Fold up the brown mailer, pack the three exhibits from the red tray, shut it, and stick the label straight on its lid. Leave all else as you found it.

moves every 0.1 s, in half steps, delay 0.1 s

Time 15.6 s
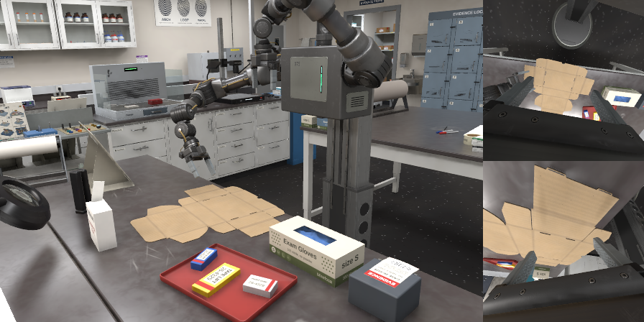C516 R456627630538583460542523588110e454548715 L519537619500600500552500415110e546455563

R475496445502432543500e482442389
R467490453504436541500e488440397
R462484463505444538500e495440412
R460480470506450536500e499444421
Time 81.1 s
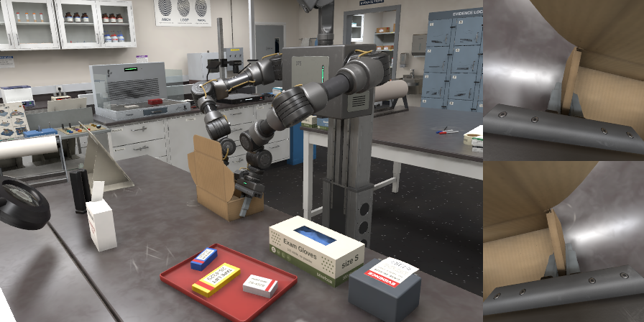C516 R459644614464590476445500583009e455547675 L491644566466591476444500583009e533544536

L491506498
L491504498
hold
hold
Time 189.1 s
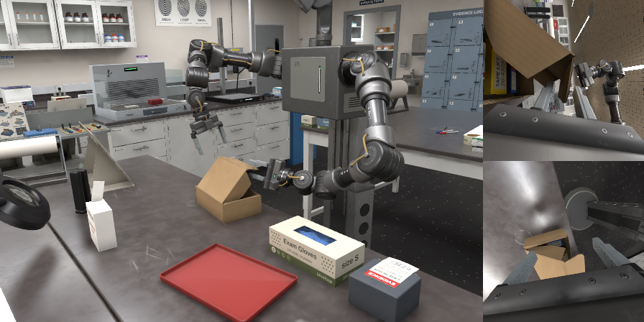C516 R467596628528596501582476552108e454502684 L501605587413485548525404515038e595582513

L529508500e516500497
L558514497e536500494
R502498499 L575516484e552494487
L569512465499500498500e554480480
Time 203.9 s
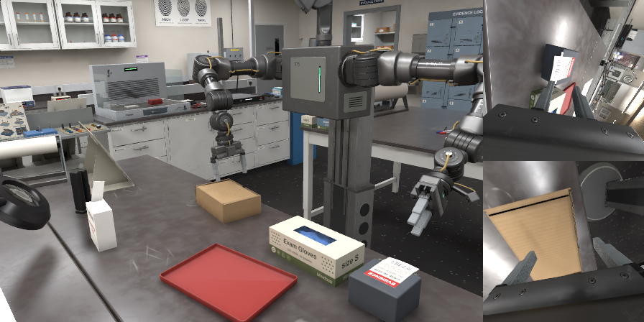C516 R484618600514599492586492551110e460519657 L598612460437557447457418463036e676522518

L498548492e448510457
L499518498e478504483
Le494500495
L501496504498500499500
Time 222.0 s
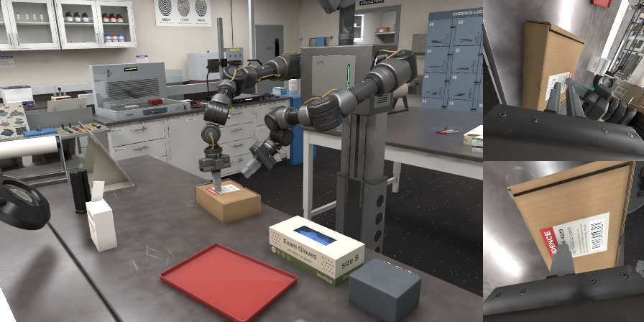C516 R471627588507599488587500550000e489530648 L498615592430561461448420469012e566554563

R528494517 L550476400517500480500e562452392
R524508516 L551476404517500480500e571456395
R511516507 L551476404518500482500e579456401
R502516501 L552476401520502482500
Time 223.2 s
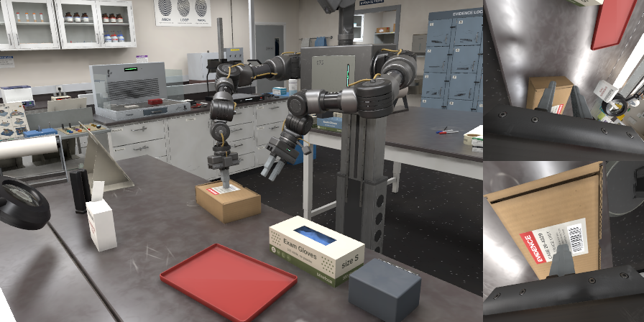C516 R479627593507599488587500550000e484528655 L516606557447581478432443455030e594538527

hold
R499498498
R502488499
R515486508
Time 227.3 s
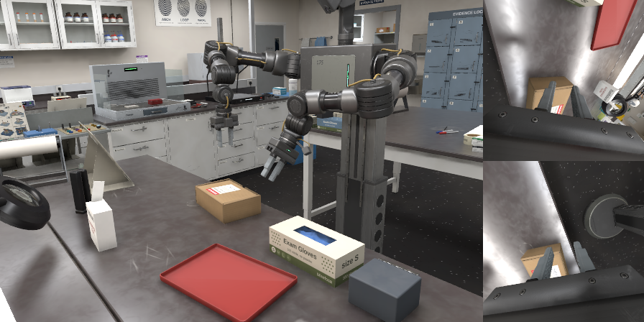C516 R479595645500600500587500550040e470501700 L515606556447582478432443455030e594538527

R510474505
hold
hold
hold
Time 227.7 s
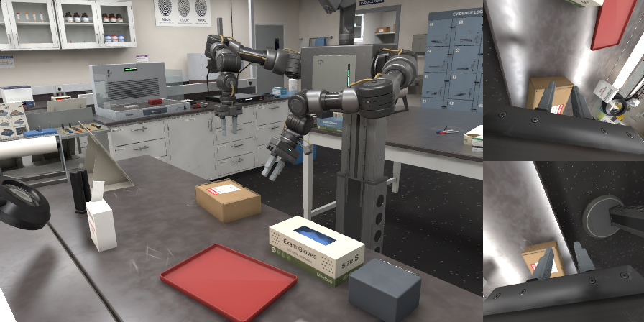C516 R483587647500600500587500550040e471496702 L516606556446581478432443455030e594538527

hold
hold
R504498501e503492497
R504498501
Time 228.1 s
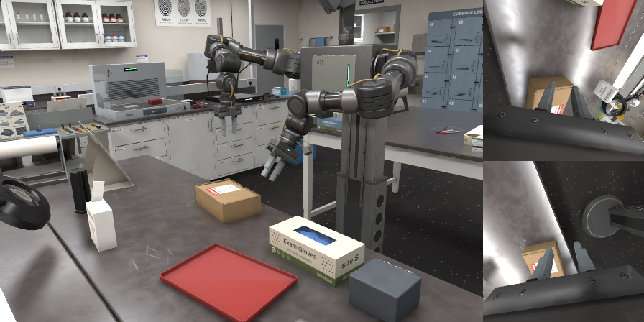C516 R483587647500600500587500550040e471496702 L516606556446581478432443455030e594538527

R502498499
hold
hold
hold
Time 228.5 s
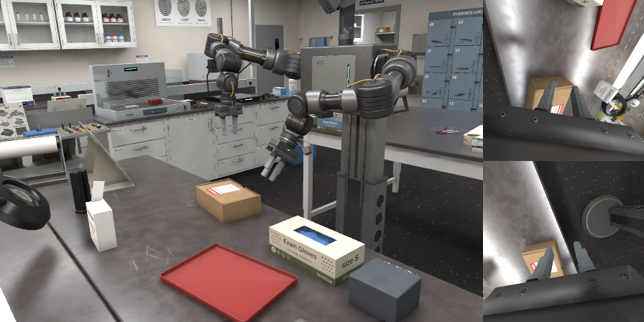C516 R483586647500600500587499550040e472495702 L516606556447581478432443455030e594538527

hold
hold
hold
hold
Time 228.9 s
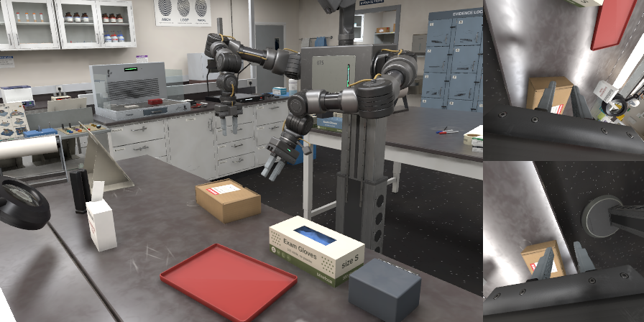C516 R483586647500600500587500550040e472495702 L516606556447581478432443455030e594538527

hold
hold
hold
hold
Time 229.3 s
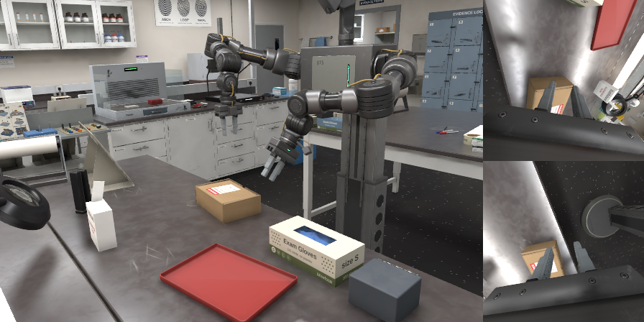C516 R483586647500600500587499550040e472495702 L516606556447581478432443455030e594538527

done
